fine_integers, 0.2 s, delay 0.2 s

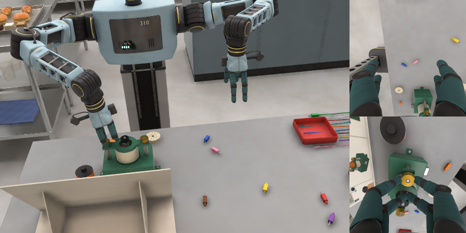R 517 -106 152, -3 16 -99, -98 -20 0, 20, tips 19 -18 131, 19 19 131, -19 5 127, -19 -6 127. L 409 331 236, 0 0 -100, 100 0 0, 112, tips 19 66 131, 19 -66 131, -19 -66 131, -19 66 131. Base. Camera 1477 75 885, -82 3 -57, 8 99 -6
51687,-10593,15172,-23439,19191,1990,2007,1888,-1757,13070,1857,1870,13067,-1857,486,12667,-1857,-636,12692,40921,33084,23590,22211,22199,-38,11170,1857,6609,13105,1857,-6608,13104,-1857,-6608,13104,-1857,6613,13102,0,0,0

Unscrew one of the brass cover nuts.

50314,-11806,15230,-30763,4504,2627,530,1880,-108,12406,1857,-417,12041,-1857,-604,12053,-1857,417,12129,40910,33050,23617,22205,22191,-41,11170,1857,6609,13105,1857,-6608,13104,-1857,-6608,13104,-1857,6613,13102,-1,-5,-1
